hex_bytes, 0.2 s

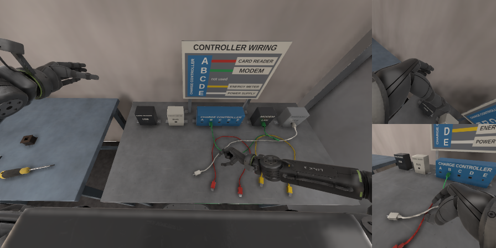R 166 601 219, -66 75 -11, -14 1 99, 19, tips 12 18 105, 13 61 105, 5 37 62, -8 34 55, -18 33 50. L -287 232 348, 65 45 61, 72 -11 -68, 81, tips 13 10 103, 18 -89 104, 3 -89 105, -11 -90 102, -24 -88 86. Base. Camera 663, 0 82 57, 100 0 0

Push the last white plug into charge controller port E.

8DC7B793F8E77E66E6C39800800800800800800800800800800800800800800800800800800800800800000800800800800800800800800800800800800800800800800800800
